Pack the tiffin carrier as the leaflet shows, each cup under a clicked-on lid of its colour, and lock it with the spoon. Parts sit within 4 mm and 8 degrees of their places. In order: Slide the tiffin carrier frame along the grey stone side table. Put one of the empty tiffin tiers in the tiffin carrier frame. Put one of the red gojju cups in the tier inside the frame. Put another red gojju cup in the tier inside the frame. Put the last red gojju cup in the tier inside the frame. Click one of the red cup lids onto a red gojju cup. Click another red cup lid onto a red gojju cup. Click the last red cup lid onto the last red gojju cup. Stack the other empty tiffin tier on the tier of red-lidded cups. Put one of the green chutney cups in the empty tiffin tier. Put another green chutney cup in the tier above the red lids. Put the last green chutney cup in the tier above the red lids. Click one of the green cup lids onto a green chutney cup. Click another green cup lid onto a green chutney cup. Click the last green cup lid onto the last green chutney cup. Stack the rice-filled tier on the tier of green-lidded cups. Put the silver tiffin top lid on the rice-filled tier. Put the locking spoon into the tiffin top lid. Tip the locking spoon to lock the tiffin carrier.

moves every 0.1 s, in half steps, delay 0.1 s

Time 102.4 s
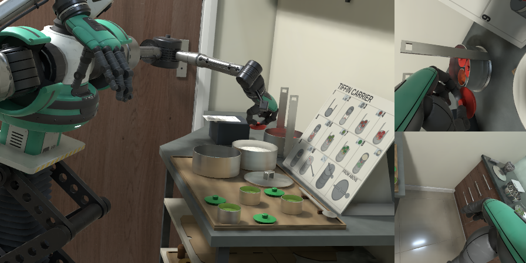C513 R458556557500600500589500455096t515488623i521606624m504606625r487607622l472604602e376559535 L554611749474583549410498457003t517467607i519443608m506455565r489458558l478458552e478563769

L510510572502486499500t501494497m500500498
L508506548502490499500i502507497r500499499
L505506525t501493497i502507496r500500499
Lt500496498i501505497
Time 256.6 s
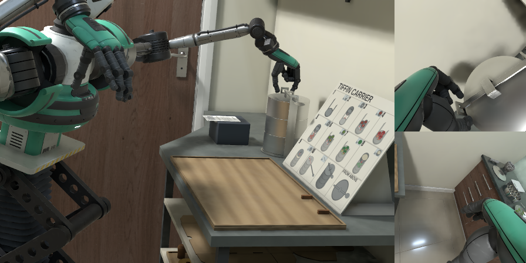C513 R458556557500600500589500455096t515488623i521606624m504606625r487607622l472604602e376559535 L578586777505599514401507491020t514480624i515432626m507457574r490459565l478460558e469560774

Lt501499501
L500500500t501499501
L500482500t501498501
L502462495t501498500
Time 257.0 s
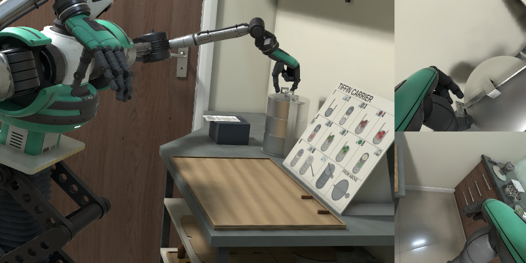C513 R458556557500600500589500455096t515488623i521606624m504606625r487607622l472604602e376559535 L578586777505599514401506490019t515479625i515432626m507457574r490460566l479461559e469560774

L503462469t501497500
L504476441t500496499
L505490424
L507498418
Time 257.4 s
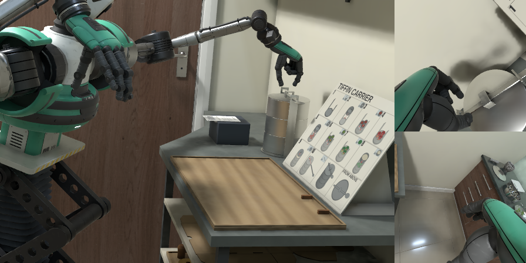C513 R458556557500600500589500454096t515488623i521606624m504606625r487607622l472604602e376559535 L579579768505599514401507491016t515475625i515432626m507457574r490460566l479461559e472560773

L507502418
L507500418
L505500424e525496484
L506502433
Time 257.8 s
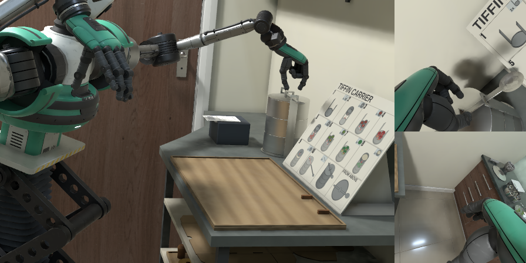C513 R458556557500600500589500454096t515488623i521606624m504606625r487607622l472604602e376559535 L580579750505599514401507491014t515474624i515432626m507457574r490460566l479461559e477561770

L503508452
L501518469
L501524486
L501528497
